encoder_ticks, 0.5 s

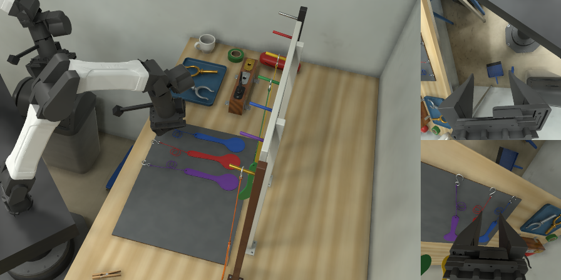R joints -1 34 79 53 88 29, 496 -283 90, 23 3 -97, 49 86 15, 36. L joints 35 8 117 42 71 75, 279 34 111, -1 -38 -92, -62 73 -30, 75. Camera 136 -1046 1080, 37 51 -78, 84 -54 4
2031,2437,2949,2656,3046,2382,36,2442,2142,3378,2526,2860,2900,75

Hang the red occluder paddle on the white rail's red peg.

2061,2627,2751,2802,3073,2310,36,2442,2142,3378,2526,2860,2900,75
